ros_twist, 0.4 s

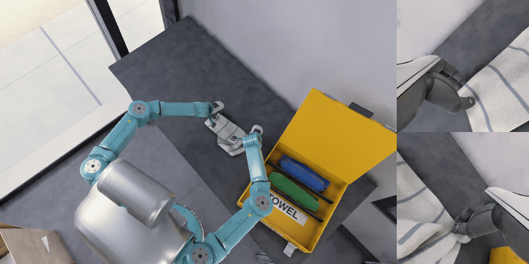R 680 -108 25, 0 0 -100, 99 14 0, 0, tips 15 38 126, 21 51 126, 4 52 126. L 674 116 25, 0 0 -100, -100 9 0, 20, tips 15 -29 124, 21 -65 125, 4 -64 125. Base. Camera 138 -251 1339, 28 27 -92, 62 -79 -4

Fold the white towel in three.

right_twist: {linear: {x: 0.000, y: 0.000, z: 0.000}, angular: {x: 0.00, y: 0.00, z: 0.00}}
right_gripper: {position: 0.000}
right_thumb: {thumb_x: 0.000, thumb_y: 0.000, thumb_z: 0.000}
right_index: {index_x: 0.000, index_y: 0.000, index_z: 0.000}
right_middle: {middle_x: 0.000, middle_y: 0.000, middle_z: 0.000}
left_twist: {linear: {x: 0.000, y: -0.028, z: 0.013}, angular: {x: 0.00, y: 0.00, z: -0.02}}
left_gripper: {position: 0.026}
left_thumb: {thumb_x: 0.000, thumb_y: 0.008, thumb_z: 0.000}
left_index: {index_x: -0.002, index_y: -0.006, index_z: 0.001}
left_middle: {middle_x: 0.000, middle_y: -0.006, middle_z: 0.000}
cmd_vel: {linear: {x: 0.000, y: 0.000}, angular: {z: 0.000}}
